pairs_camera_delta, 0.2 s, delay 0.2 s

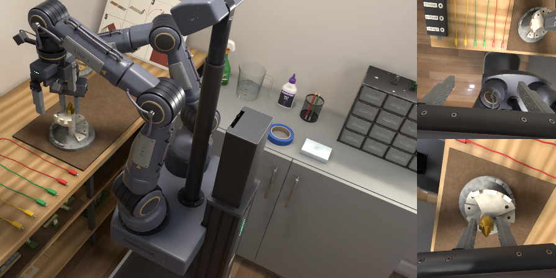R -465 -102 1511, -14 74 66, -99 -14 -5, 34. L -390 -107 1154, -14 74 66, 43 -55 71, 110. Base. Camera 1983, 14 -74 -66

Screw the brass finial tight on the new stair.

R: position x=+0 y=-1 z=+0 rotation rx=+7.6 ry=-38.7 rz=-34.7 | L: position x=+0 y=+0 z=+0 rotation rx=+0.0 ry=+0.0 rz=+0.1
